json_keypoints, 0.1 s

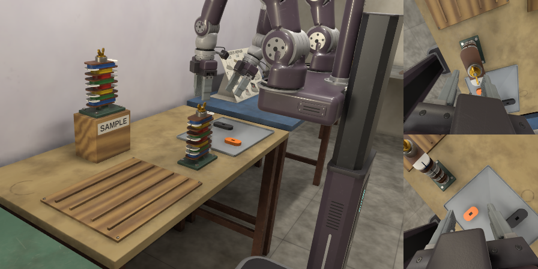R 358 -120 1005, 27 41 -87, 83 -56 -1, 65. L 347 140 1039, 1 -1 -100, 87 -49 1, 46. Base. Camera -276 1169 1347, 48 -80 -35, -84 -53 7
{"right": {"points": [325.9, -169.0, 1109.3, 323.1, -95.5, 1005.4, 393.3, -143.5, 1004.3]}, "left": {"points": [346.3, 141.4, 1158.5, 376.0, 124.2, 1038.9, 318.6, 156.8, 1038.2]}, "base": [0.0, 0.0, 0.000]}

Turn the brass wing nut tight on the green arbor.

{"right": {"points": [325.6, -168.6, 1109.6, 322.9, -95.2, 1005.5, 393.1, -143.3, 1004.6]}, "left": {"points": [332.6, 186.9, 1174.1, 361.6, 170.1, 1054.2, 304.2, 202.5, 1053.9]}}
